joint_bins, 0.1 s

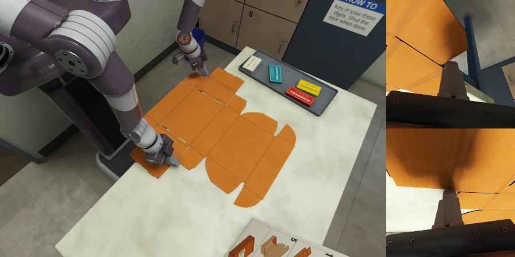R joints -24 71 33 79 7 -32 0, 451 -28 817, 46 13 -88, -30 95 -1, 0. L joints 48 65 44 91 -7 -43 -7, 280 409 816, 32 24 -92, -58 82 1, 0. Torso joints 884. Base. Camera 670 -198 1519, -31 40 -86, 81 59 -1

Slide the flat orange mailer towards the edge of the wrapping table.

128 128 128 128 128 128 128 0 128 128 128 128 128 128 128 0 128 128 128 128
